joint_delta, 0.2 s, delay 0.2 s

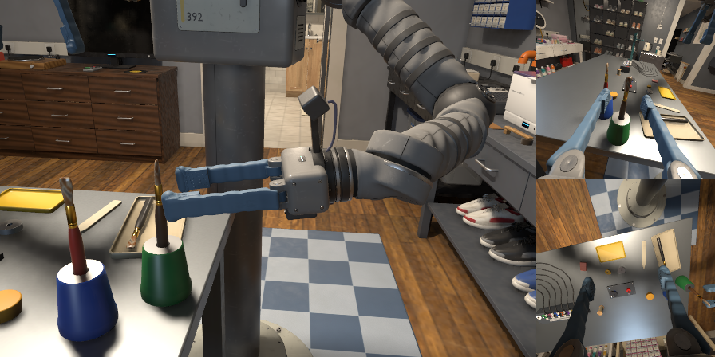R joints 98 50 -79 125 -120 126 -155, 400 -195 282, 0 0 -100, -12 99 0, 124. L joints 27 45 -35 92 145 -59 115, 563 127 141, 26 -96 -13, -96 -26 0, 62. Camera 972 326 338, -90 -22 -37, -24 97 2

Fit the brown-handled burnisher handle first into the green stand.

L460556574519555434524513
